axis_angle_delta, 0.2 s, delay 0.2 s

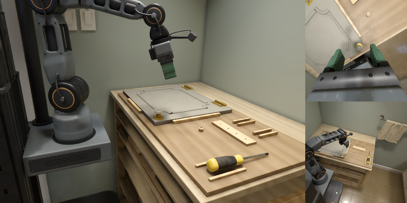R 386 -149 204, 27 -12 -95, -42 -91 0, 70. Base. Camera 50 -822 362, 36 87 -33, 93 -37 1

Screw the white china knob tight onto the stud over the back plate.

done
